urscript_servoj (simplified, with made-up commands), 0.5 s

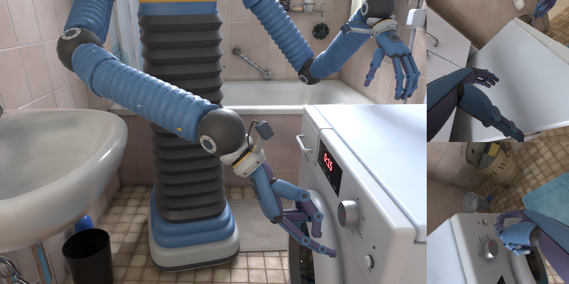R joints 62 10 -77 52 78 -32 115, 950 156 803, 20 95 -22, 48 -29 -83, 0, tips 35 90 107, 30 118 142, 5 31 68, -9 29 61. L joints 7 36 12 118 37 -89 7, 603 508 910, 0 0 -100, -100 0 0, 116, tips 15 27 139, 23 -111 142, 6 -111 142, -11 -111 137. Torso joints 438. Camera 1362 -134 1135, -90 18 -40, 20 98 -2
right: servoj([1.0777, 0.1774, -1.3373, 0.9140, 1.3647, -0.5636, 2.0099])
right: rq_move(255)
right: set_thumb([0.035, 0.090, 0.107])
right: set_index([0.030, 0.118, 0.142])
right: set_middle([0.005, 0.031, 0.068])
right: set_ring([-0.009, 0.029, 0.061])
left: servoj([0.1240, 0.6198, 0.2138, 2.0598, 0.6390, -1.5591, 0.1203])
left: rq_move(0)
left: set_thumb([0.015, 0.027, 0.139])
left: set_index([0.023, -0.111, 0.142])
left: set_middle([0.006, -0.111, 0.142])
left: set_ring([-0.011, -0.111, 0.137])
set_torso([0.438])

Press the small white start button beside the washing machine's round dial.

right: servoj([1.0858, 0.1047, -1.3112, 0.7857, 1.3957, -0.5687, 1.9480])
right: set_thumb([0.035, 0.090, 0.108])
right: set_middle([0.005, 0.030, 0.068])
left: servoj([0.1241, 0.6199, 0.2138, 2.0612, 0.6387, -1.5601, 0.1213])
